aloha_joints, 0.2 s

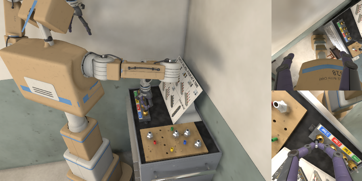R joints 76 70 -101 127 -74 -18 75, 242 -386 109, 0 0 -100, 34 94 0, 4, tips 0 -11 145, 0 9 146. L joints 167 -5 -127 87 -42 79 -79, 296 61 534, 0 0 -100, 0 -100 0, 126, tips 0 75 146, 0 -74 147. Torso joints 755. Base. Camera -552 -729 941, 69 36 -63, 42 -91 -6
[2.915, -0.079, -2.225, 1.519, -0.730, 1.371, -1.379, 1.00, 0.000, 0.075, 0.146, 0.000, -0.074, 0.147, 1.333, 1.230, -1.756, 2.224, -1.288, -0.309, 1.308, 0.03, 0.000, -0.011, 0.145, 0.000, 0.009, 0.146, 0.755, 0.000, 0.000, 0.000]

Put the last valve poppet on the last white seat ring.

[2.915, -0.079, -2.222, 1.518, -0.731, 1.372, -1.377, 1.00, 0.000, 0.075, 0.146, 0.000, -0.074, 0.147, 1.318, 1.171, -1.754, 2.183, -1.276, -0.318, 1.324, 0.00, 0.000, -0.002, 0.141, 0.000, -0.006, 0.139, 0.755, 0.000, 0.000, 0.000]
